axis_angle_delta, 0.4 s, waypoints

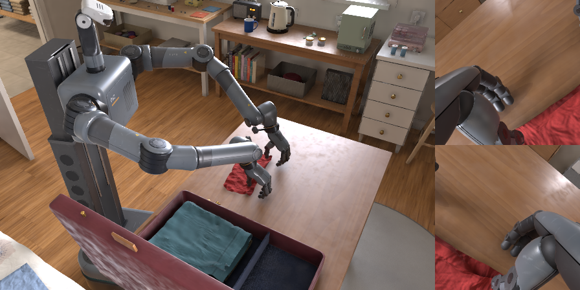R 655 -45 32, -21 15 -97, 95 -21 -23, 40, tips 17 19 124, 26 75 125, 6 75 125, -15 75 121. L 706 139 30, -22 5 -97, -92 33 22, 41, tips 17 -18 124, 26 -75 124, 6 -75 124, -15 -75 121. Base. Camera 727 -1081 1054, -17 77 -62, 98 20 -2

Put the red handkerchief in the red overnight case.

right position: 1.2 -0.3 4.0; rotation: -0.41 -0.49 -0.77 6.0; gripper: 4.0; thumb: 0.0 -0.1 0.0; index: 0.0 0.1 0.0; middle: 0.0 0.0 0.0; ring: 0.0 -0.1 0.1
left position: 3.1 2.0 4.6; rotation: -0.07 -0.92 0.39 8.2; gripper: 4.1; thumb: 0.0 0.0 0.0; index: 0.0 0.0 0.1; middle: 0.0 0.0 0.0; ring: 0.0 0.1 0.0
base: 0.0 0.0 0.0
